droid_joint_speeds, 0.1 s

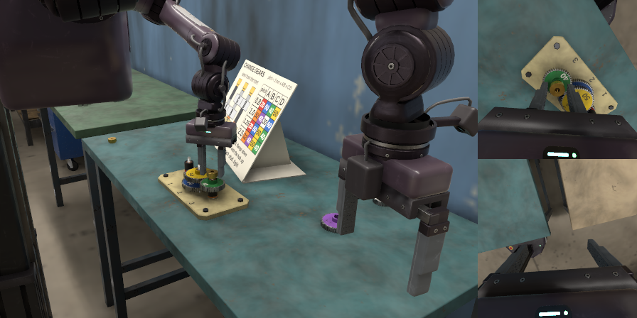R joints 9 112 -26 121 -65 10 117, 331 -438 1090, 0 0 -100, 0 -100 0, 110. L joints 76 44 -106 118 -71 -21 33, 339 148 947, 0 0 -100, -78 63 0, 35. Torso joints 881. Base. Camera 32 -747 1362, 36 85 -38, 92 -39 0

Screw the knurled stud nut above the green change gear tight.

[0.00, 0.00, 0.00, 0.00, 0.00, 0.00, 0.00, 0.00, -0.09, 0.02, 0.11, -0.02, -0.05, -0.03, 2.17, 0.69, 0.000, 0.000, 0.000, 0.00]
